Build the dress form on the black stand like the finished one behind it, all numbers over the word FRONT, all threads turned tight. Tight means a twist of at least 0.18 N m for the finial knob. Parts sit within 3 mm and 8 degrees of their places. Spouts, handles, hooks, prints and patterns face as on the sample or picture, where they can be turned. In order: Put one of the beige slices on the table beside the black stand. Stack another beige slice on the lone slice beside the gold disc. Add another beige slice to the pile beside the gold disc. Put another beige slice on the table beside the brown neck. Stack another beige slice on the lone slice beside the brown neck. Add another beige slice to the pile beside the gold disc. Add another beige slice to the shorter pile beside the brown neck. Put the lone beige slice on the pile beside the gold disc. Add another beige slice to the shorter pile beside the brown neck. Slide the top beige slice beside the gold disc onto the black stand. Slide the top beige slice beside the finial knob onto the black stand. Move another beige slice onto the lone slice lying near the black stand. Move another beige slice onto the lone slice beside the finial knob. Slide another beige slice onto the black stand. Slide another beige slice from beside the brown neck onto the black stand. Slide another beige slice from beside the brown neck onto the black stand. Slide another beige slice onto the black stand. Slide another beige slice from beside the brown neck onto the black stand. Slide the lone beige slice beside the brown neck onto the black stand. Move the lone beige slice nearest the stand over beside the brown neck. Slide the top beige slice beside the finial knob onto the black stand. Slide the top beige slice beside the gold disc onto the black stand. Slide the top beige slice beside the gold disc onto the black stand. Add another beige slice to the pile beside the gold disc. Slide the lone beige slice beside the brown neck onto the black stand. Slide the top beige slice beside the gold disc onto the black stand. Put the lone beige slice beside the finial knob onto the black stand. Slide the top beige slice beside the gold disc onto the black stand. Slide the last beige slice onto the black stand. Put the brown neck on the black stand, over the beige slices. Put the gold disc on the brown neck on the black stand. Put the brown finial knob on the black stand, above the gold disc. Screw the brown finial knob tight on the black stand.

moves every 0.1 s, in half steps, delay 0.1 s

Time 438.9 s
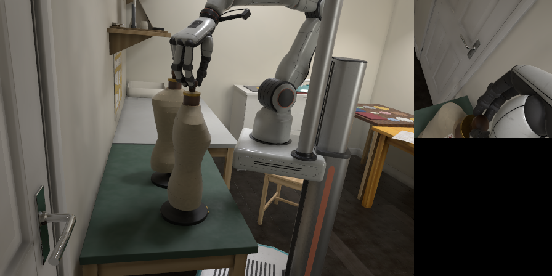C518 R494534488502600500431501427022t522545676i533587678m508590677r486558582l469559574e607467557

R501496503501544503500
R501498503501544503500
R502498501502546501500
R502498501502552501500
R501498503502556501500
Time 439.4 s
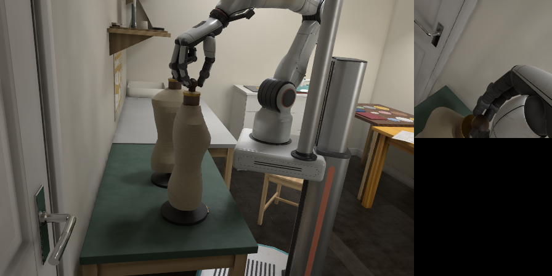C518 R494534488501600499407500463022t522545676i533588678m509590678r485560580l469559572e606469567

R501498503502564501500
R499498502503574499500
R499498502503588499500
R499498502503600499500
R499498502503610497500t500514496i499491497r500502499
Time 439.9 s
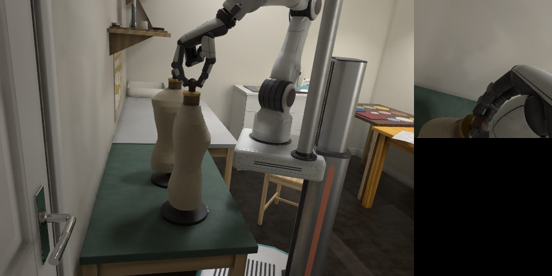C518 R493534488500600498404500527022t523545676i533588678m509589678r485560580l469559572e592465566

R499498502503612497500
R499498502503612497500
R499498504501610496500
R499498504501610496500
R499498504501608496500
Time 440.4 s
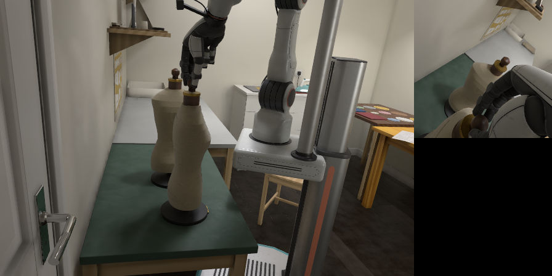C518 R493534488499600499474500596022t523545676i534587678m509589678r486561579l469559572e571460540

R501498503499588496500
R501498503499564497500
R501498503499534497500
hold
Rt499513496i499494498m500493497
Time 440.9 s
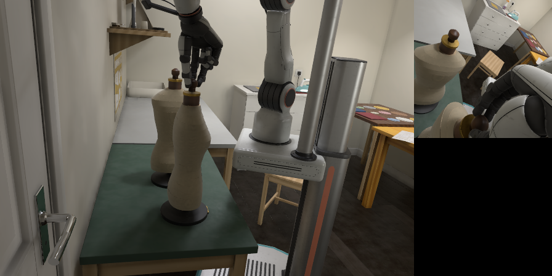C518 R493534488500600500543500590022t522544676i534587677m509589678r486561579l469559572e557463528

R501498503500500500500t499510498i499495499m500495498
hold
Rt500508498i499496499m500496498
R504498501500496500500t500503499i500498499m500498499
R504498501500488500500t500500499i500500499m500500499
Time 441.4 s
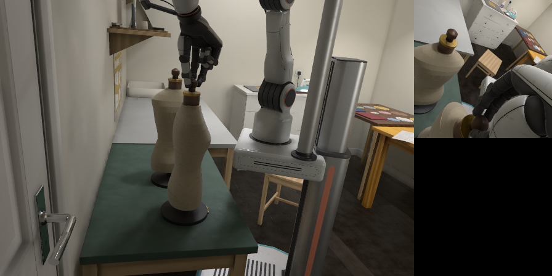C518 R493534488500600500544500590023t522544676i534587678m509589678r486561579l469559572e557463528

R502498501500466500500t500499500i500501500m500501500
R502498501500442500500t499498500i500502500m500502500
R504496501500418500500t500498500i500502500m500502500
R504498501499400502500t500495500i500506500m500505500r500499501l500499501
R504498501499390502500t500496500i500506500r500496504l501498505
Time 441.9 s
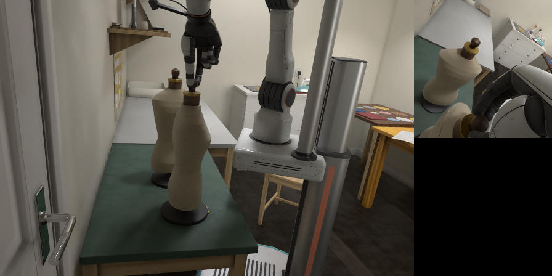C518 R493534488501600500504500600028t522542676i534590678m509591677r486561579l469559572e564461532

R504496501499390502500r500495507l500498505
R504496501499388502500t499499500r500498509l501498508
R504498501497390501500t499499500r500500506
R503498503497394503500r500500503l501500504
R502496505497400503500r500500503l501500502
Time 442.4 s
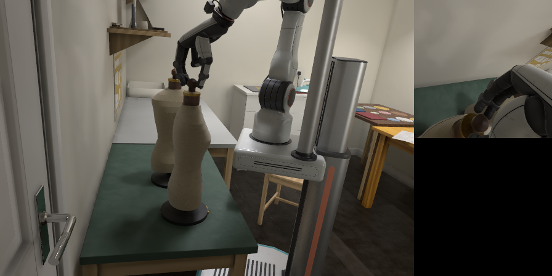C518 R493534488502600501416501554037t521538676i534596678m509596678r486557589l469556581e583461557

R504496506497410503500r500500503l501500503
R502498505497424503500r500500503
R501498503497436503500r500500502
R501498504497444501500
R501496504497450501500r500500501
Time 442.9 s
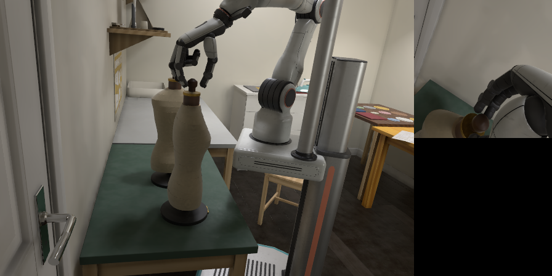C518 R494534488501600501401501484037t521537676i534596678m509596678r486557593l470556584e602468568

R499498504496454501500
R499498504496456501500
R499498504497456501500
R499498504498454499500
R499500504498454499500
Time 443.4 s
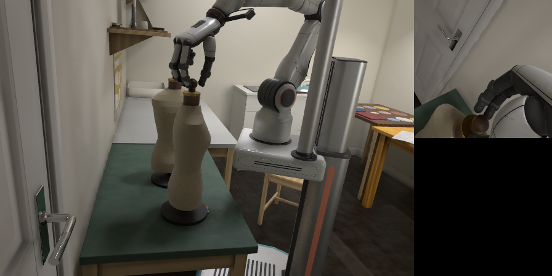C518 R494534488500600501422501438037t521537676i534596678m509596678r486557594l470556584e608469562

R499500504498452499500
R499500504498448499500
R499500504498444499500
R499498504499440497500
R499500504499434497500
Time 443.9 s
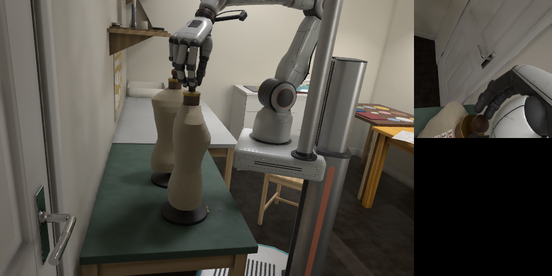C518 R494534489499600500454500411037t521537676i534596678m509596678r486557594l470556584e602465552

R499500504501428498500
R499500504501424498500
R499500504501420496500
R497502503501416496500
R497502501501414496500
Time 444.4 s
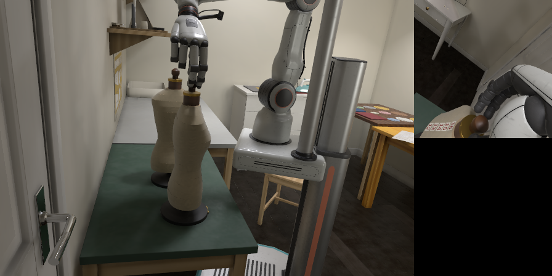C518 R494534489498600500519500402037t521537676i534596678m509596678r486557594l470556584e581460545

R499500502502426494500
R499500502504446495500
R501500503503468497500
hold
hold
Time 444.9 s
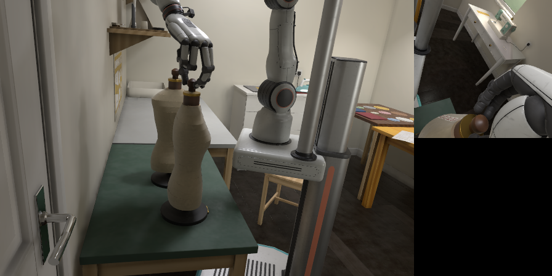C518 R493534489499600499575500434037t521537676i534596678m509596678r486557594l470556584e563460540

hold
hold
R500498500t500504500i499496500m500496500
R500498500500502500500
R501498503t500504500m500496500
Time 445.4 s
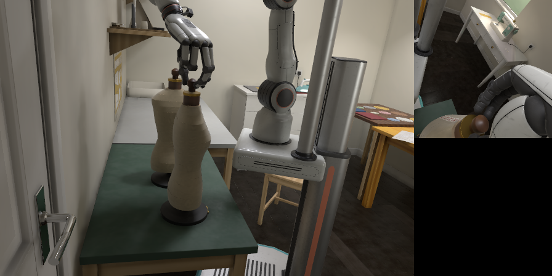C518 R493534489500600500576500435037t521537676i534595678m509596678r486557594l470556584e562461539

R502498505500504500500t500503500i500496500m500496500
R503498503500508500500t500503500m500496500
R501498503500522500500t500503500i500496500m500496500
R501500503500540500500t500499500i500496500m500501500
R503498503499562502500t500499500i500501500m500499500
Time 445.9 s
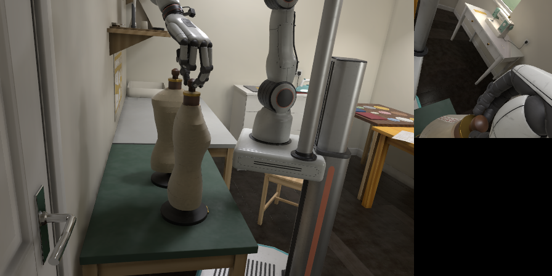C518 R493534489501600501570500428026t521542676i534589678m509590678r486557594l470556584e564460540

R503498503499578502500t501507498i500498499m500496498r500500499l500500499
R503498503497584501500t501515496i499495498m500492497r500500496l500500496
R504498501497586503500t502519495i499492498m500490496l501500496
R504496501499582504500r500500496l501501496
R504496501499576504500t502516496r500500496l501501496
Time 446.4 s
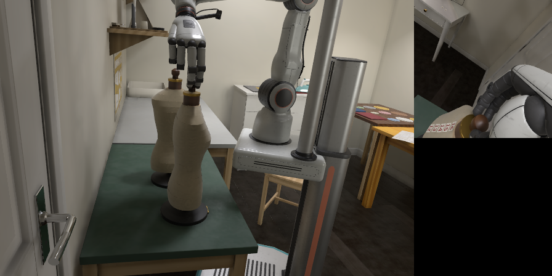C518 R493534489502600501508500400023t521544676i534588677m509589678r486557590l470556581e584460546

R504498501499570504500r500500496
R504498501499566504500r500501496l500501497
R502498501499560502500r500501496l500501497
R502498501499554502500
R502498501501550503500i498493498r499501496l500501497
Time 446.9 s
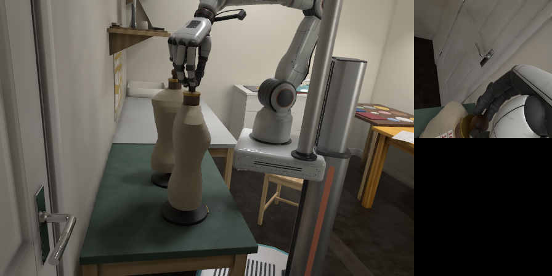C518 R494534489502600500451501413022t521545676i534588678m509589678r486557585l470558577e603466553

R502498501501548503500
R502498501501546503500
R502498501501546503500r500502499l500501499
R502498501499546502500
R502498501500548500500
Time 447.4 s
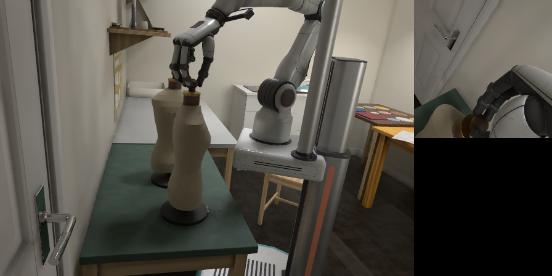C518 R494534488501600500415501447022t521545676i533588678m509589678r486559581l469559573e607469563

R502498501502550501500r499502499
R500498500502554501500
R500498500502564501500
R500498500502574501500
R498498499503588499500
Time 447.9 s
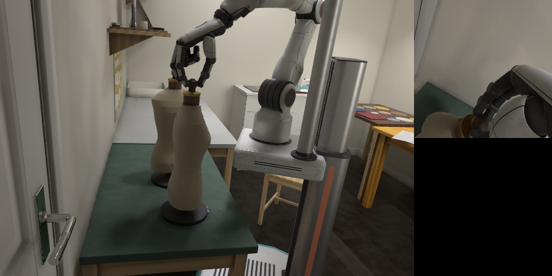C518 R494534488501600499400500495022t521545676i533588678m509590678r485561580l469560573e599468569

R498498499503602499500
R498498499503610499500
R497498501503612497500
R497498501503612497500
R497498501503612497500
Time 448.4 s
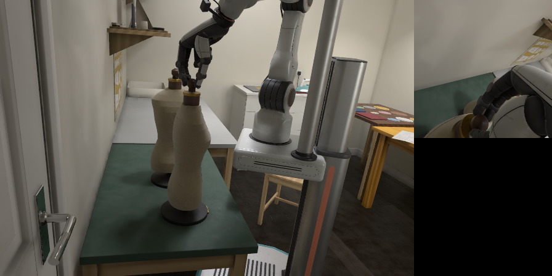C518 R493534488499600498429500570023t522545676i533588678m509589678r485561580l469560573e579460551

R499498504501612496500
R499498504501608496500
R499498504501590498500
R499498502501566498500
R501498503501536498500
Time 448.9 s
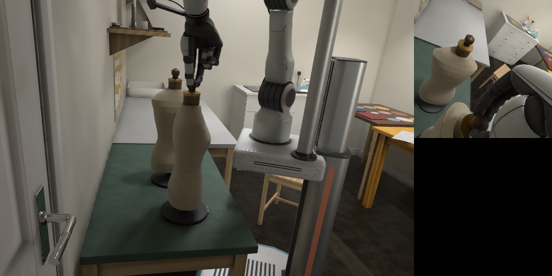C518 R493534488499600500529500596022t521545676i533588678m509589678r485561580l469560573e560462530

hold
R501498503498502499500
hold
hold
R501498503500496500500t501513496i499494498m500493497
